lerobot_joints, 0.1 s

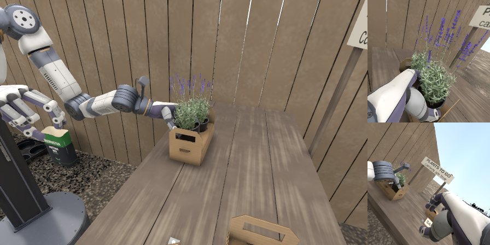R joints 68 28 -82 118 12 -54 65, 531 82 1033, 42 34 -84, 65 53 54, 46, tips 15 17 124, 24 78 125, 6 77 125, -10 40 66, -22 39 60. L joints 16 13 4 96 -29 -62 109, 655 423 925, 83 1 -55, -1 -100 -3, 76, tips 15 -4 124, 23 -96 125, 6 -94 125, -10 -43 56, -22 -42 51. Torso joints 722. Base. Camera 964 -16 1241, -52 71 -48, 80 60 2
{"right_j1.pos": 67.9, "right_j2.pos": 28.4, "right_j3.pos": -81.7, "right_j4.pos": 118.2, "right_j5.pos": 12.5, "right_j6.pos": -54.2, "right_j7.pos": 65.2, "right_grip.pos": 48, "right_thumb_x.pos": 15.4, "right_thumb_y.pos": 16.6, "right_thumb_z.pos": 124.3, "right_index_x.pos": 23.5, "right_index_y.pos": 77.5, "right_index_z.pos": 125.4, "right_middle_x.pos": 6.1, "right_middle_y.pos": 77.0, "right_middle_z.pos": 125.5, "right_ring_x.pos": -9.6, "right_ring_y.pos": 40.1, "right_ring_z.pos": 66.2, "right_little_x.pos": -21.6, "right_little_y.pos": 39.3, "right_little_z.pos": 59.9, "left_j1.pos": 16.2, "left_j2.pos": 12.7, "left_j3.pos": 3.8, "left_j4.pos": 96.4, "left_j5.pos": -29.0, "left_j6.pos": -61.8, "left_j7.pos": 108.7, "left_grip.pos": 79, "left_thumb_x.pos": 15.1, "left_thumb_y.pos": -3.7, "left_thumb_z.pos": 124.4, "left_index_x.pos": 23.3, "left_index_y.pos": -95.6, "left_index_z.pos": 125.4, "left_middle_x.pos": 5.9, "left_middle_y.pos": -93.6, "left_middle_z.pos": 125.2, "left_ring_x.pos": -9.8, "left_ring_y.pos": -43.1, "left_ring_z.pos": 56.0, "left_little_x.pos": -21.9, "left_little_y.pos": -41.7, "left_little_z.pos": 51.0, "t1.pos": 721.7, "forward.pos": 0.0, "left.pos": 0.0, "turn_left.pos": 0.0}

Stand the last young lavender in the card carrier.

{"right_j1.pos": 67.8, "right_j2.pos": 28.5, "right_j3.pos": -81.7, "right_j4.pos": 118.3, "right_j5.pos": 12.4, "right_j6.pos": -54.2, "right_j7.pos": 65.2, "right_grip.pos": 48, "right_thumb_x.pos": 15.6, "right_thumb_y.pos": 16.6, "right_thumb_z.pos": 124.4, "right_index_x.pos": 23.5, "right_index_y.pos": 77.2, "right_index_z.pos": 125.7, "right_middle_x.pos": 6.4, "right_middle_y.pos": 76.8, "right_middle_z.pos": 124.8, "right_ring_x.pos": -9.6, "right_ring_y.pos": 40.1, "right_ring_z.pos": 66.3, "right_little_x.pos": -21.0, "right_little_y.pos": 39.2, "right_little_z.pos": 59.7, "left_j1.pos": 18.0, "left_j2.pos": 13.5, "left_j3.pos": 2.9, "left_j4.pos": 95.2, "left_j5.pos": -26.6, "left_j6.pos": -65.4, "left_j7.pos": 106.6, "left_grip.pos": 64, "left_thumb_x.pos": 16.9, "left_thumb_y.pos": -22.0, "left_thumb_z.pos": 124.0, "left_index_x.pos": 22.9, "left_index_y.pos": -86.3, "left_index_z.pos": 126.4, "left_middle_x.pos": 6.3, "left_middle_y.pos": -84.4, "left_middle_z.pos": 125.1, "left_ring_x.pos": -9.9, "left_ring_y.pos": -43.3, "left_ring_z.pos": 55.9, "left_little_x.pos": -21.5, "left_little_y.pos": -41.7, "left_little_z.pos": 50.9, "t1.pos": 722.1, "forward.pos": 0.2, "left.pos": 0.1, "turn_left.pos": 0.0}
